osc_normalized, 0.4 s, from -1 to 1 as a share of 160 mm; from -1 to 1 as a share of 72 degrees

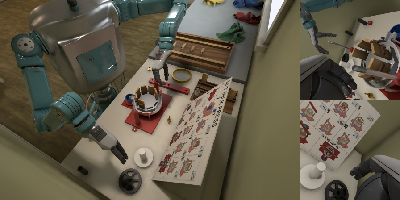R 587 -218 934, 0 0 -100, 98 17 0, 96, tips 15 -12 123, 21 105 125, 4 106 125. L 485 152 951, 37 3 -93, -15 99 -3, 19, tips 15 -30 124, 21 -64 125, 4 -63 125. Base. Camera 862 -243 1482, -49 39 -78, 68 73 -6

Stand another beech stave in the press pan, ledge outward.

[0.000, 0.000, 0.000, 0.000, 0.000, 0.000, -1.00, 0.000, 0.000, 0.000, 0.000, 0.000, 0.000, 0.000, 0.000, 0.000, 0.081, 0.300, 0.000, -0.025, 0.052, 0.482, 0.61, 0.000, 0.000, 0.000, 0.000, 0.000, 0.000, 0.000, 0.000, 0.000, 0.000, 0.000, 0.000]
